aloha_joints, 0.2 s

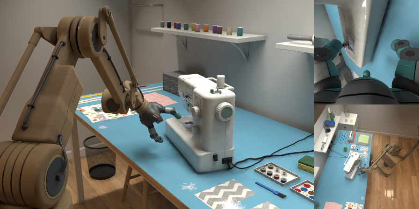R joints -1 53 136 -39 65 -89, 752 -107 119, 44 -56 -70, -1 78 -63, 111, tips 0 -66 120, 57 33 120, -57 33 120. Torso joints 47. Camera -442 -365 600, 93 22 -31, 23 -97 -2
[-0.025, 0.929, 2.366, -0.687, 1.131, -1.560, 0.84, 0.000, -0.066, 0.120, 0.057, 0.033, 0.120, -0.057, 0.033, 0.120, 0.047]

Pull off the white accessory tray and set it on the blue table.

[-0.029, 0.986, 2.293, -0.675, 1.179, -1.711, 0.84, 0.000, -0.066, 0.120, 0.057, 0.033, 0.120, -0.057, 0.033, 0.120, 0.047]
